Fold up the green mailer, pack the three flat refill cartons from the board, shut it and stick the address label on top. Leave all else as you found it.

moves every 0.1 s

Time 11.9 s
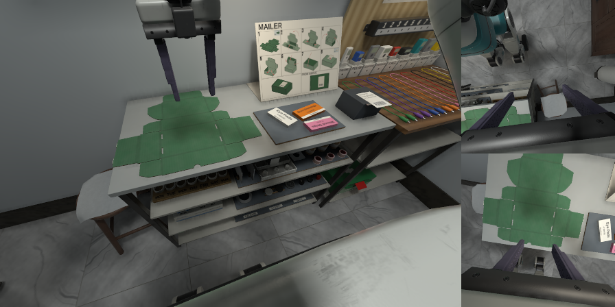C549 R481552344498600506595500530063e549491307 L407537261500600500405500469128e384489192 E482549

R526526551504501501460e513517513
R525526550504500501460e511518512
R525526550504500501466e508520512
R525527550504501501500e505521512
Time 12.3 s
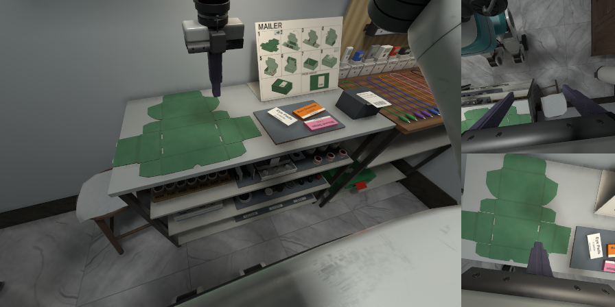C549 R492563366496599510596500530000e554499313 L407536261500600500405500469128e384489192 E482549

R524528549504501501500e502522511
R524529548504500501500e499524511
R523534546504500501500e497525509
R520539541504500501500
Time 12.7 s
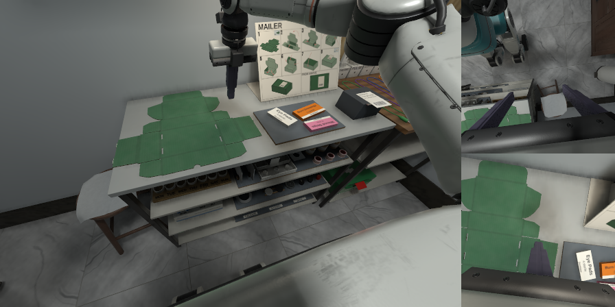C549 R502577386495599515596500529000e553510317 L407537261500600500405500469128e384489192 E482549

R513547529
R506550516
R501533506
R500511502
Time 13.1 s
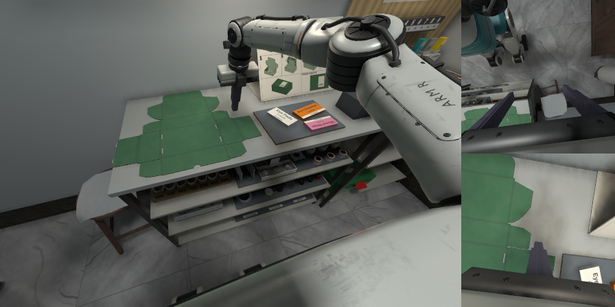C549 R505594393495599516596500529000e552521320 L407537261500600500405500469128e384489192 E482549

hold
hold
R499500500
L498500500
L494501500501498500500
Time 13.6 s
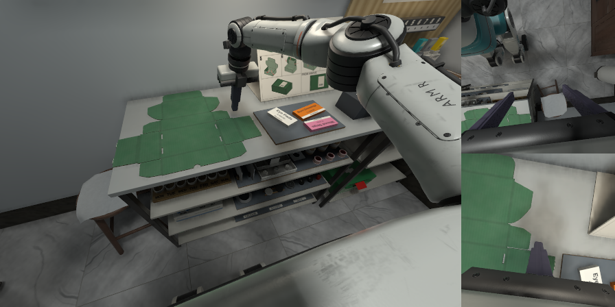C549 R505594393495598517596500529000e552521320 L407536261500600500405500469128e384489192 E482549

L489503501503497500500
L484505501504495499500
L478507501504494499500
L473509501505493499500e491521489
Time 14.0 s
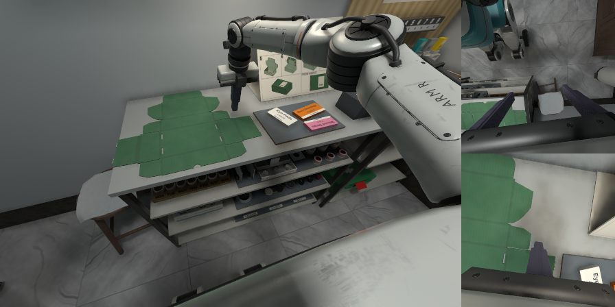C549 R505594393495598517596500529000e552521320 L400538261501600505407503462128e380495189 E482549

L471513502506492499500e490525488
L469517502506491498500e488532489
L468522503505491498500e487537492
L468527506505491498500e487542496
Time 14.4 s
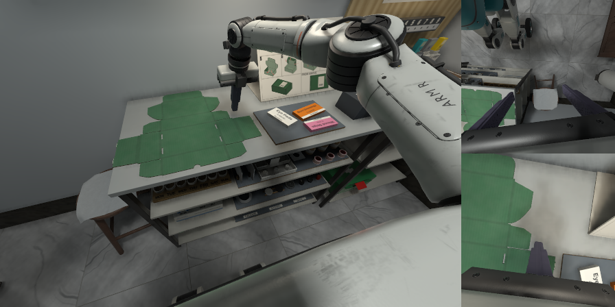C549 R505594393495598517596500529000e552521320 L386546262503599514413510451128e375509184 E482549

L471531510505492498500e488544500
L475535514505493498500e489548505
L481538519504494498500
L488540524503496498500e492550519
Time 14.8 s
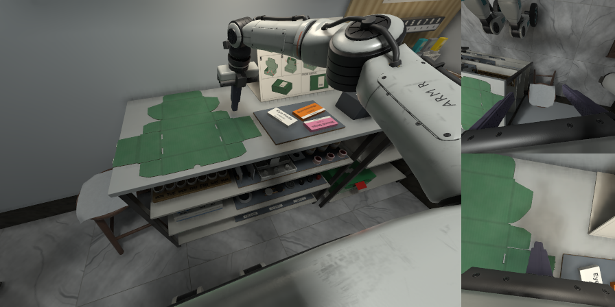C549 R505594393495598517596500529000e552521320 L376561268506597522419518443128e371529187 E482549

L495541530503498499500e495553526
L503539538503500500500e498548534
L511535542503501501500e501541538
L518529547503503503500e505538544
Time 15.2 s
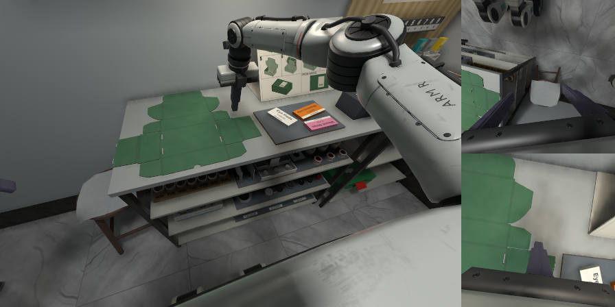C549 R505594393495598517596500529000e552521320 L376578284507596526420521444128e369550201 E482549

L524523549504505504500e508531547
L529516551504506506500e511524548
L533510551505506507500e514518550
L536503550506507508500e516513548
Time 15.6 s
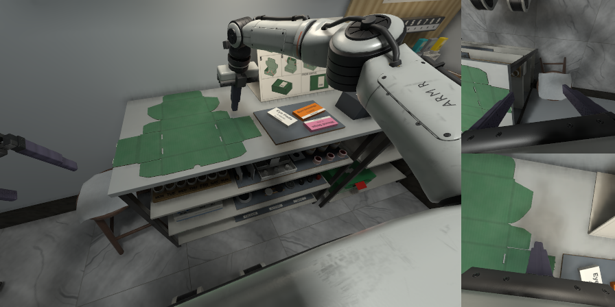C549 R505594393495598517596500529000e552521320 L389586305502595530414517451128e374561223 E482549

L537498546506508509500
L537493542506507509500
L536490538507507508500
L533488533507507508500
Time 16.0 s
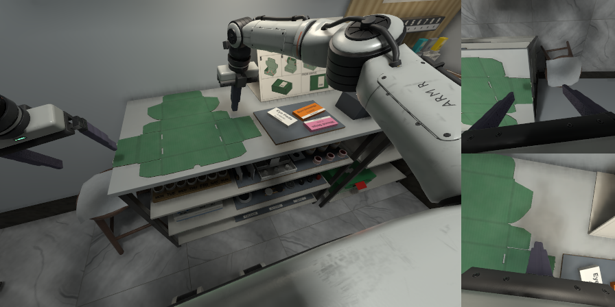C549 R505594393495598517596500529000e552521320 L404583324493592538408508462128e382562241 E482549

L530488527506506508500
L526488521506504507500e515498523
L521490516505504505500
L515492512503503503500
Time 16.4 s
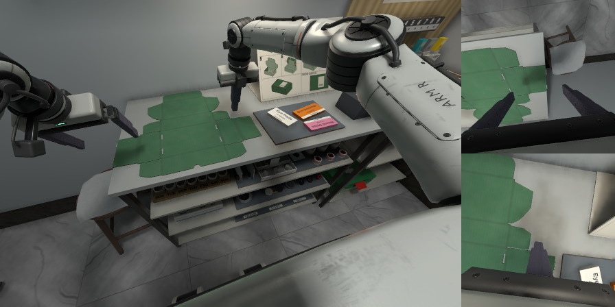C549 R505594393495598517596500529000e552521320 L416579334486588546405501470128e388561252 E482549

L508495508502502502500
L504498503
hold
hold
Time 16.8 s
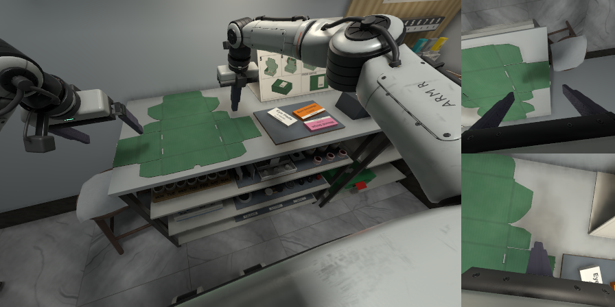C549 R505594393495598517596500529000e552521320 L418577336485587548404500471128e389560254 E482549

hold
L496506518494500498460e503484512
L492510538488500496460e511469526
L491510542487500496460e520468532
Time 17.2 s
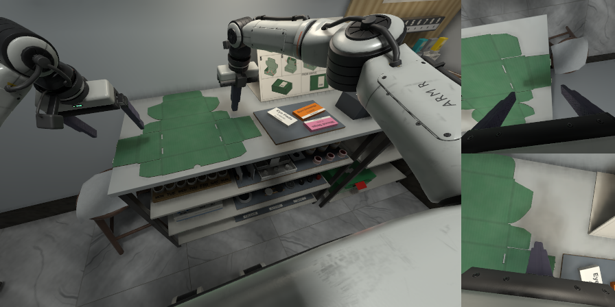C549 R505594393495598517596500529000e552521320 L416580346489592537404500471109e392554259 E482549

R500500500500501500500 L493509535489500496460
L494508530490500496460
L494510528491500497460
L495520526492500498460
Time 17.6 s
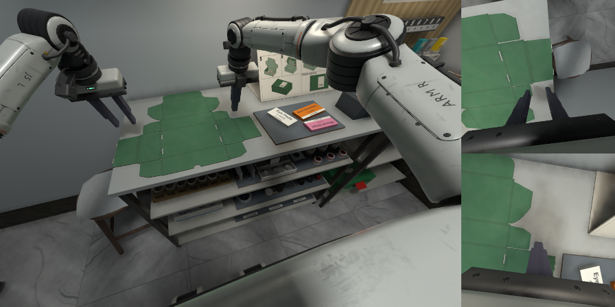C549 R505594393495598517596500528000e552521320 L413585359494597522404501471030e404543272 E482549

L495531523494500499460
R500501500 L496528516497500499500
L498515508499499500500
L499505503
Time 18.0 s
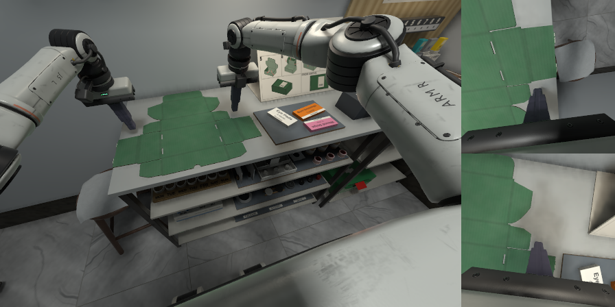C549 R505594393495598517596500528000e552521320 L412594364495599516404501471000e416539279 E482549

hold
hold
hold
R497507498 L504508500
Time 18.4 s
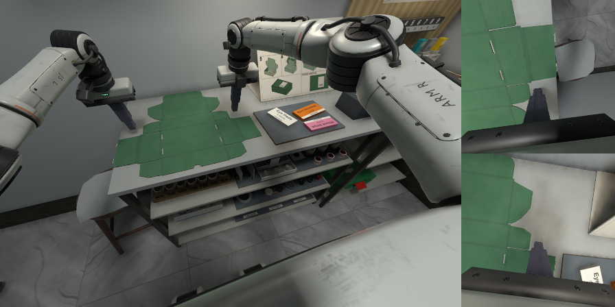C549 R505594393495598517596500528000e552522320 L412594364495598517404500470000e416540279 E482549

R495514496 L506515500
R496516496 L504517500
R499512499 L502513500
R500507500 L501507500
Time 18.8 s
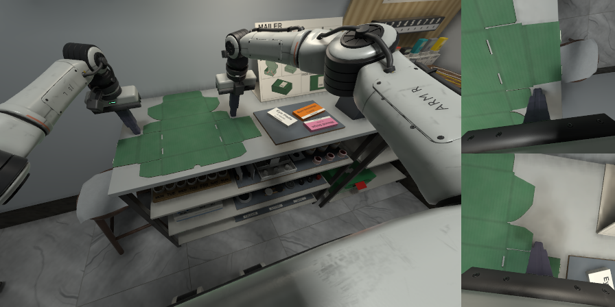C549 R504600392495598517596500528000e552524321 L414600364495598517404500471000e416543278 E482549

hold
L500504500
hold
L501504499
R499501496 L503502497
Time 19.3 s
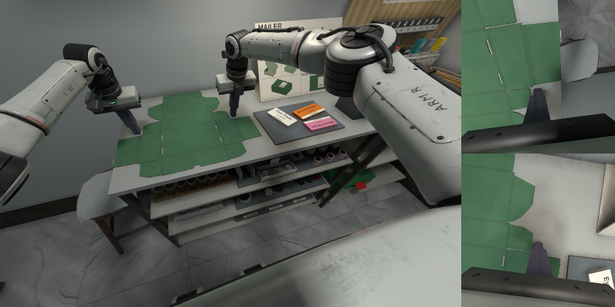C549 R504600391495598517596500528000e552524321 L414600364495598518404500471000e416543278 E482549

R499500490 L506501492
R502500481e518485499 L509501482499501499500
R505500473 L508501473
R507500470499500500500 L506501470e475521481
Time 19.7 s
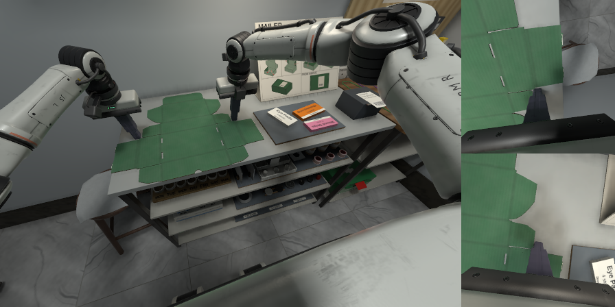C549 R505600382495598517596500528000e559518320 L417600356495598518404500471000e408549273 E482549

R506500471 L506501471
R507500473 L507501472
R506500473 L506501471
R506500472 L506501471
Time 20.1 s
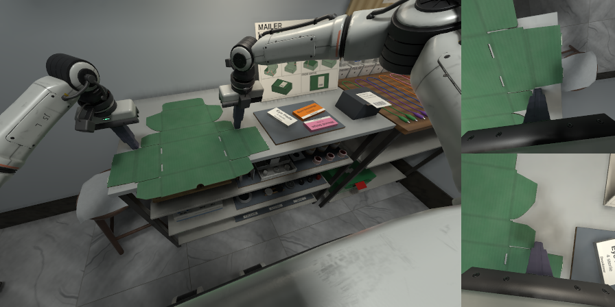C549 R508600370495598517596500528000e570513318 L420600344495598518404500471000e399555266 E482549

R506500473 L506501473
R504500479e510491495 L506501478e488501489
R502499486 L505500485e490496493
R499499491 L504500491
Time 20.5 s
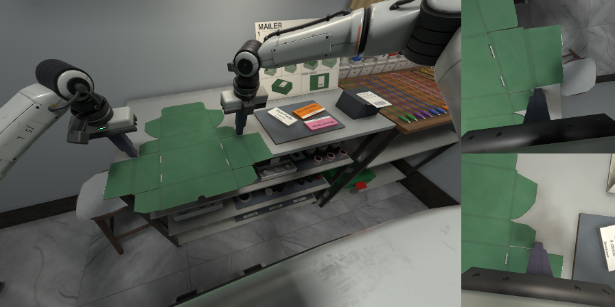C549 R509599362495598517596500528000e575509316 L422599336495598517404500471000e394556260 E482549

R498500494 L505500496
R498500497
hold
L502500501
hold
L501499501
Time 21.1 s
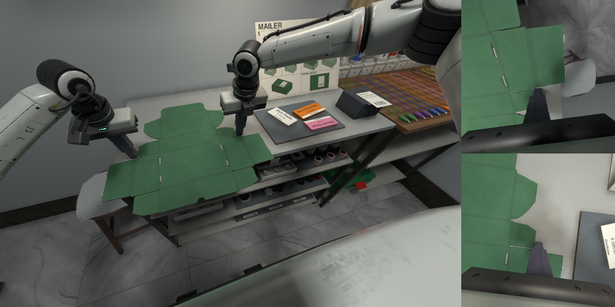C549 R509599361496598517596500528000e575509316 L423599335495598517404500471000e393556260 E482549

R502495503 L496495501
R507489505498501502540 L490489500500497498540
R510482501491511508540 L491481492496483487540e488484493
R509478495483522515540 L497476483492469475540e481480487
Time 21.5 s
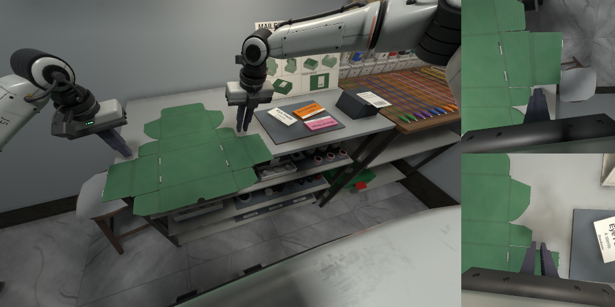C549 R512594362489599509598510517023e579509315 L420594333506599513411511455000e391553259 E482549

R509476491479526518532 L501475478490462470540e480492480
R508477488479527518500 L503479476489461470540
R507477486479527518500 L504484473485461472500
R506478485478527518500 L506488470480461474500
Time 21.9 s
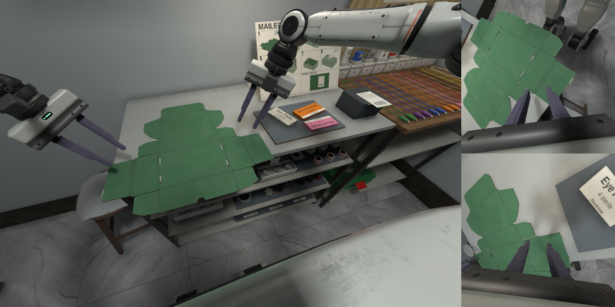C549 R515583356461591488589534470044e592514312 L421585321542591508461526412044e383553249 E482549

R506479484478527518500e535511484 L508492469478461475500
R505479482479526518500e537511480 L508494468478461476500
R504478483478526518500e536514478 L508495467478461476500
R503480485476525516500 L509497467477462475500
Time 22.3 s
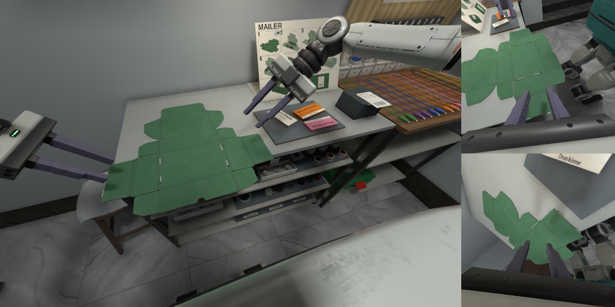C549 R517574349432572483558537427044e608519303 L425583307566574514523497403044e376559231 E482549

R502484489471519509500e511514494 L510500468477462475500
R500487492466513502500e493515509 L510502467478462475500
R499490494464510499500e486519515 L512505466478466472500e490468424
R499490494464510499500e487523512 L513508465478471468500e495450435
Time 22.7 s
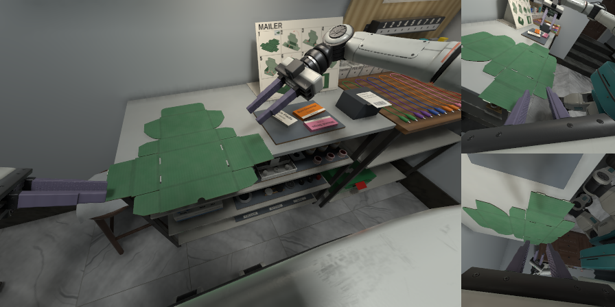C549 R517568346425556466539496408044e608526304 L430584293580551532558451435044e370553200 E482549

R500490495466509500500e489524510 L513511467479475467500e499443455
R499491496468509500500e492523508 L512514469480478468500
R499491496468509500500e493525505 L513517470480478467500
R498490495468509500500e497525501 L514519471479476465500
